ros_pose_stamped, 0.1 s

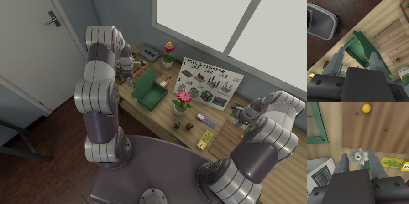R 484 -416 944, 1 0 -100, -99 10 -1, 46. L 490 305 1117, -1 0 -100, 97 26 -1, 60. Base. Camera 8 17 1794, 48 14 -87, 28 -96 0
right_pose: {position: {x: 0.4845, y: -0.4160, z: 0.9440}, orientation: {x: -0.670, y: 0.742, z: -0.005, w: 0.002}}
right_gripper: {position: 0.0464}
left_pose: {position: {x: 0.4897, y: 0.3055, z: 1.1171}, orientation: {x: -0.608, y: -0.794, z: 0.005, w: 0.002}}
left_gripper: {position: 0.0597}
base: {forward: 0.0000, left: 0.0000, turn_left: 0.000}

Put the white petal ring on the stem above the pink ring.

right_pose: {position: {x: 0.4880, y: -0.3661, z: 0.9791}, orientation: {x: -0.670, y: 0.742, z: 0.000, w: 0.001}}
right_gripper: {position: 0.0436}
left_pose: {position: {x: 0.4898, y: 0.3062, z: 1.1169}, orientation: {x: -0.608, y: -0.794, z: 0.005, w: 0.002}}
base: {forward: 0.0001, left: -0.0002, turn_left: 0.000}
